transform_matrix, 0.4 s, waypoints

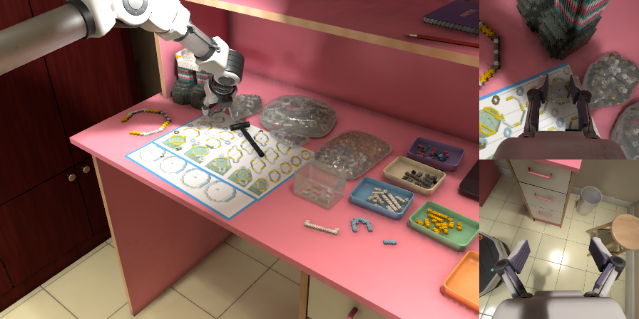R 624 -326 128, 43 62 -66, 87 -49 11, 96. L 508 760 32, -18 59 -78, 96 29 0, 37. Camera 495 -443 673, 5 82 -56, 100 -9 -4
right matrix: 0.251 0.866 0.432 0.624 0.616 -0.488 0.619 -0.326 0.747 0.111 -0.656 0.128; gripper: 0.096
left matrix: -0.231 0.956 -0.183 0.508 0.749 0.294 0.593 0.760 0.621 0.000 -0.784 0.032; gripper: 0.037

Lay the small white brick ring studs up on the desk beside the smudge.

right matrix: 0.250 0.866 0.433 0.624 0.615 -0.488 0.619 -0.327 0.748 0.111 -0.655 0.128
left matrix: 0.007 1.000 0.014 0.548 0.778 -0.015 0.629 0.658 0.629 0.006 -0.778 0.076; gripper: 0.031
